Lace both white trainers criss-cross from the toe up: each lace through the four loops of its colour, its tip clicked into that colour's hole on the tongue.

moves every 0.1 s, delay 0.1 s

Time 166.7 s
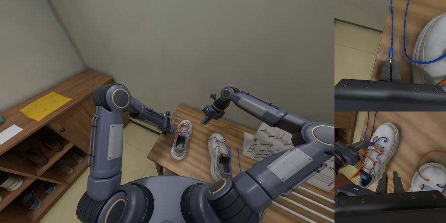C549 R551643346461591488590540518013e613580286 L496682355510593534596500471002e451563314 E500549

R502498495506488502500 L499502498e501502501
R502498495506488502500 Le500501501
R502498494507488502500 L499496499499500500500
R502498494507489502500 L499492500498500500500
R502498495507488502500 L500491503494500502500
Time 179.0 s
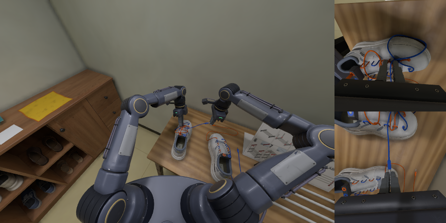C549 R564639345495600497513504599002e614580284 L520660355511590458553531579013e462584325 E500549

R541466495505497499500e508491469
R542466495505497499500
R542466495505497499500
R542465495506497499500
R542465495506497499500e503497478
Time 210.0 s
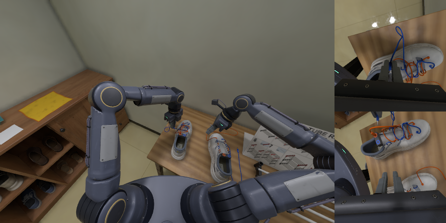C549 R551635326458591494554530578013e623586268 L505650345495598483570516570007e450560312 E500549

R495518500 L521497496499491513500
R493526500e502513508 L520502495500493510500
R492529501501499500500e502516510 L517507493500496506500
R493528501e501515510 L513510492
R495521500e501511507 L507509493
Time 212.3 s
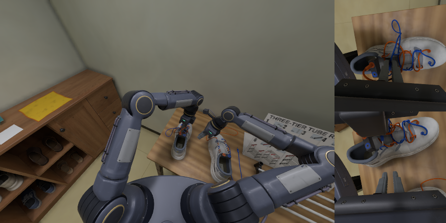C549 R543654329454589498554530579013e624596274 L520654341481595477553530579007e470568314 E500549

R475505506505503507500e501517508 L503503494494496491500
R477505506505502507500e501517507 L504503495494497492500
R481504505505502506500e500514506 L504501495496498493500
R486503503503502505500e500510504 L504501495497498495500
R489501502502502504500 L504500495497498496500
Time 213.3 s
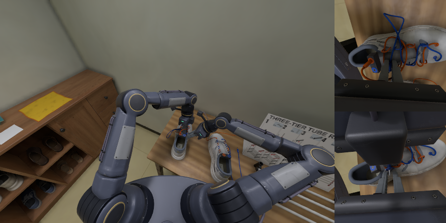C549 R529657333442581509554529579013e624605279 L523656338498594466553530579007e464570317 E500549

R499499499500500500487
hold
hold
L499500499
hold
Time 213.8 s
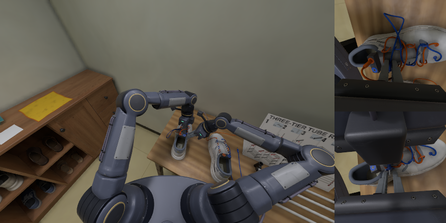C549 R529657333442581509554530579007e624605279 L523656338498594466553530579007e464570317 E500549

hold
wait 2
L499499499500500500510
L499499499500500500506
hold
hold
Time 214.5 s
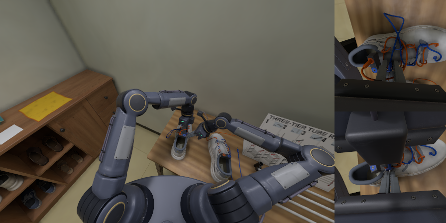C549 R529657333442581509554530579002e624605279 L523656338498594466553530579017e464570318 E500549

R501499498500500499500 L496497502500500499500
R504499496499499498500 L491492507498499497500
R506499494497498496500 L486491510496498494500
R507498494496498494500 L483495510495497492500
R508496494494497491500 L484499507495497493500
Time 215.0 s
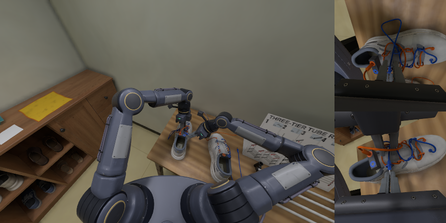C549 R531657332444583506553530579002e624604278 L519654341504593462553530579013e460570318 E500549

R509494494493496489500 L488501504497498495500
R510493494492496488500 L491503503498499497500
R511491494492495487500
R515488493492495488500e490481509
R520484491492496489500e493483502
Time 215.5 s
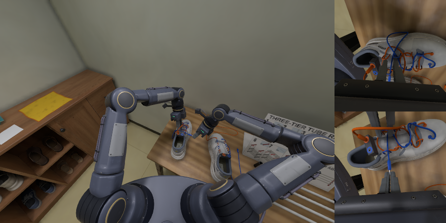C549 R537654329462592491553529579002e620593284 L516653343512590457553530579013e453572321 E500549

R521484492496495491500e496486497
R517485497501492493500
R515485502505489494500
R514484505507486494500
R515482505508485494500
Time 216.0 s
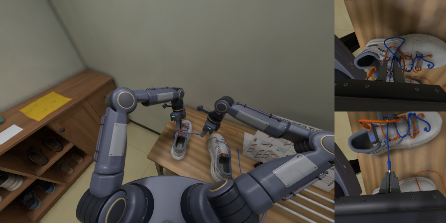C549 R547646328477596487546523586002e617586282 L515654343511590458553530579013e453572320 E500549

R516482505508484493500
R517482505507485493500e498493497
R516482506506485493500
R518481505506485493500
R522479503507486493500
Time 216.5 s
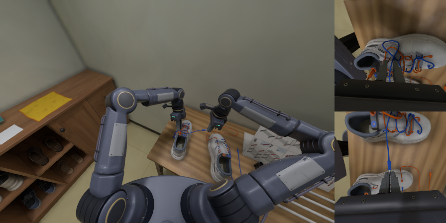C549 R556637331491599495522507597002e617581280 L515654343511590458553530579013e453572320 E500549

R528475501508489495500
R535470498509492497500e509497467
R539468496509494499500e511502463
R541467495509495499500e510504463
R541466495510495498500e508504466
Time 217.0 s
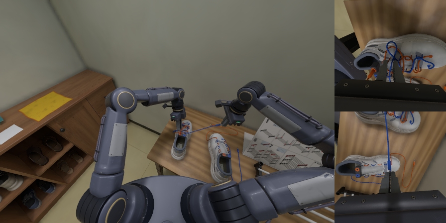C549 R573622331497600509505491599002e620578266 L515654343511590458553530579013e453572320 E500549

R538469496509495498500e503498467
R532473496508496498500e498492470
R522480497505497499500e498495480
R513488498503498499500 L498494502
L497483507
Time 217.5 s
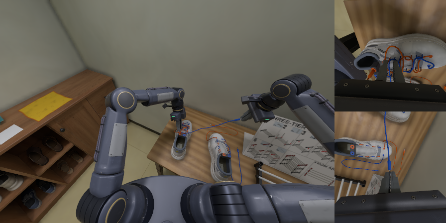C549 R590609330498598522497478598002e621577250 L515654343511590458553530579013e453572321 E500549

L496471512
L495462516
L495467513e501498499
L497481507e500501501
R499499499
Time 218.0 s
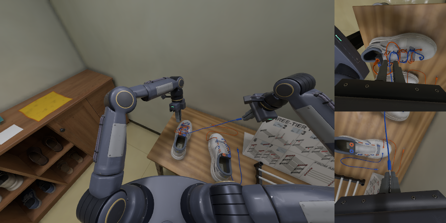C549 R590609330498597522497478597002e621577249 L513640350511590458553530579013e453570319 E500549

hold
hold
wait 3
R495500497502502502500 L502493496500501497515
R491501496503504505500 L507485492499502494500
R485503494504507508500 L513472486498503489500
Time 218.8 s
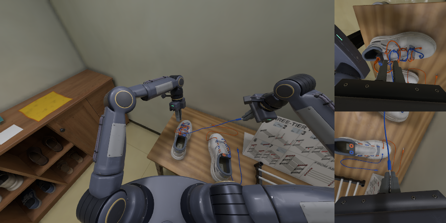C549 R589609329497597524499476597002e621578248 L514638349513590458555529579013e452570319 E500549

R481505493505510511500 L518463481496504485500
R477506491506511513500 L521456479496505483500
R476506491506512515500 L523453478496505482500
R476506491506511515500 L523453478497505481500
R475506491505511515500 L523455477497505481500e489495496
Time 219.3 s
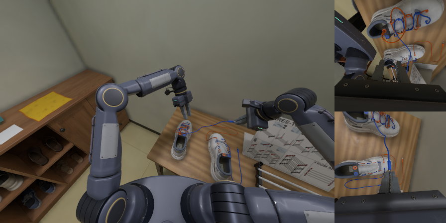C549 R579612326482592535523470592002e624584241 L525617340533581451567517572028e448565316 E500549

R475506491505511516500 L523461477498504482500
R475505491504511517500 L523472476498503485500
R475505490504511517500 L522491476499502490500
R475505490503510517500 L520507477499501495500
R475506490503510517500 L515514482
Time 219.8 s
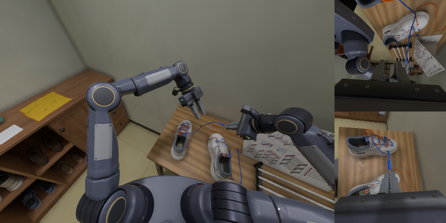C549 R567616322465581547549473583002e626593233 L537605328549569446573501568028e444562314 E500549

R476505491503509517500 L509512488500500499500
R476505490503509518500 L504507493
R476505490502508518500
R477505490501508518500
R478504491501507516500
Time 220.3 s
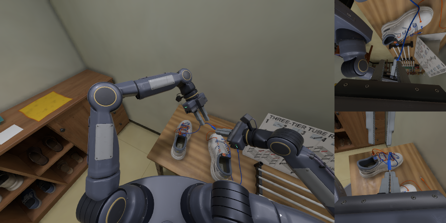C549 R555619317450565557568489572002e625604223 L541609324550568446573500568028e445562315 E500549

R484502493501505512500
R489501495501503508500
R494501497500501505500
hold
hold
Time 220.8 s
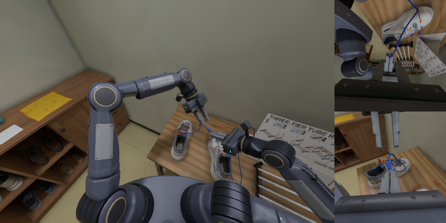C549 R549620315444556561574501567002e624611218 L541609324550568446573500568028e445562315 E500549

R499499499500500499500
hold
hold
L501503496
L503506493
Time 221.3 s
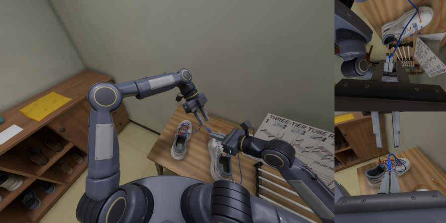C549 R549620315444556561574500567002e624610218 L541609324550568446573500568028e445562315 E500549

L506510490500501500500
L507511488
L507511489
L506510490
L505508493
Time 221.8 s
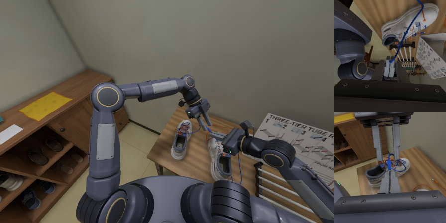C549 R549620315444556561574500567002e624610218 L545614319549568446574500567028e447563315 E500549

L503505494
L501502497
hold
hold
L499499499500500500472
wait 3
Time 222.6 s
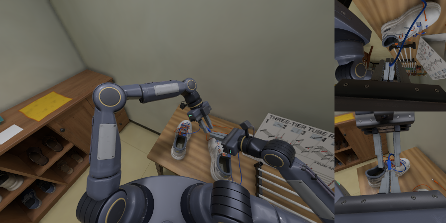C549 R549620315444556561574500567002e624610218 L546617318549568446574500567028e448563315 E500549

hold
hold
hold
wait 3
R499499499500500500526
hold
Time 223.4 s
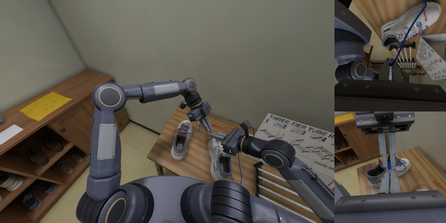C549 R549620315444556561574500568002e624610218 L546617318549568446574500567007e448563315 E500549

hold
hold
hold
hold
R502497497
R506493492
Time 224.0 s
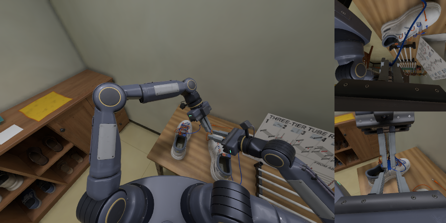C549 R549620315444556561574500568028e624610218 L546617318549568446574500567007e448563315 E500549

R511488488500499499500 L498500499501501500500
R515485487499498497500 L497501499503503501500
R515485492497496494500 L495503500506505503500
R512489500495493490500 L493505500510508504500
R510493508494490488500 L492506500513511506500
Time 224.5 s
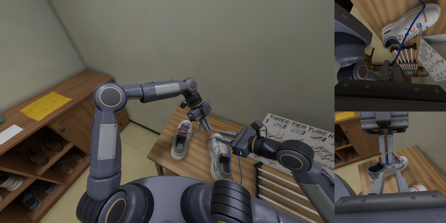C549 R555615311445559558572498570028e623612215 L545617318546571447577499564007e449563315 E500549

R509496512493488487500 L491507500514513507500
R508497514493488488500 L490507500513514507500e513497496
R507497514493488488500 L489507500512514507500
R507496513493487488500 L490507500512514507500
R508495513492487489500 L490507501512514507500
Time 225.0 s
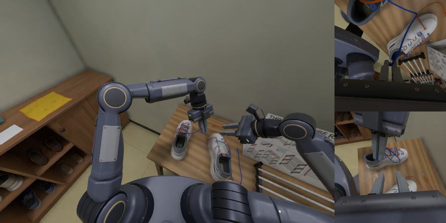C549 R560612317449577539555494583028e627598232 L541621318526586456589496545007e455560312 E500549

R508495513492487490500 L490508502512514505500
R507496512493487491500 L489509503514513503500
R506496510494489493500 L488510504515513501500
R504497506495492495500 L488509505515513500500
R502498503497495497500 L488510505515513500500
